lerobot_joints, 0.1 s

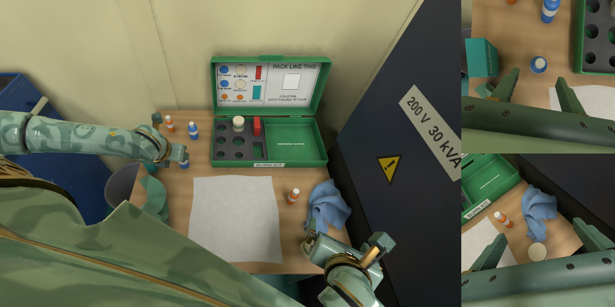R joints -15 14 -38 135 -5 -88 65, 336 -121 158, 74 -1 -67, -1 -100 0, 110. L joints 18 74 -55 125 42 -74 106, 361 377 112, 45 17 -88, 34 -94 0, 62. Torso joints 416. Base. Head 29 54. Camera 105 35 663, 51 28 -81, 48 -88 0
{"right_j1.pos": -14.7, "right_j2.pos": 13.5, "right_j3.pos": -38.2, "right_j4.pos": 134.7, "right_j5.pos": -5.5, "right_j6.pos": -88.0, "right_j7.pos": 64.5, "right_grip.pos": 100, "left_j1.pos": 17.9, "left_j2.pos": 73.9, "left_j3.pos": -54.9, "left_j4.pos": 124.9, "left_j5.pos": 41.7, "left_j6.pos": -74.4, "left_j7.pos": 105.5, "left_grip.pos": 56, "t1.pos": 415.8, "forward.pos": 0.0, "left.pos": 0.0, "turn_left.pos": 0.0, "pan.pos": 28.7, "tilt.pos": 54.3}

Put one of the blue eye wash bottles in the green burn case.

{"right_j1.pos": -14.7, "right_j2.pos": 13.5, "right_j3.pos": -38.2, "right_j4.pos": 134.7, "right_j5.pos": -5.5, "right_j6.pos": -88.0, "right_j7.pos": 64.5, "right_grip.pos": 100, "left_j1.pos": 17.9, "left_j2.pos": 73.0, "left_j3.pos": -55.0, "left_j4.pos": 123.7, "left_j5.pos": 41.3, "left_j6.pos": -74.0, "left_j7.pos": 105.0, "left_grip.pos": 56, "t1.pos": 415.8, "forward.pos": 0.2, "left.pos": 0.0, "turn_left.pos": 0.0, "pan.pos": 28.5, "tilt.pos": 54.4}
